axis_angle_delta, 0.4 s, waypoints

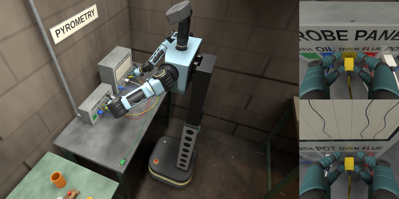R 534 -230 934, 79 1 -61, 1 -100 0, 33, tips 19 -24 131, 19 24 131, -19 18 131, -19 -17 131. L 534 186 934, 78 -2 -62, -2 -100 0, 32, tips 19 24 131, 19 -24 131, -19 -18 130, -19 18 130. Base. Camera -180 979 1988, 29 -65 -70, -92 -40 -1

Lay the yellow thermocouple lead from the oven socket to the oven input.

right position: 0.7 0.0 -0.1; rotation: -0.38 -0.77 -0.51 0.2; gripper: 3.2; index: 0.0 0.0 0.0; middle: 0.0 -2.0 -0.8; ring: 0.0 2.0 -0.8
left position: 0.7 0.0 0.0; rotation: -0.30 -0.95 0.06 0.1; gripper: 3.2; index: 0.0 0.0 0.0; middle: 0.0 2.0 -0.8; ring: 0.0 -2.0 -0.8
base: 0.0 0.0 0.0
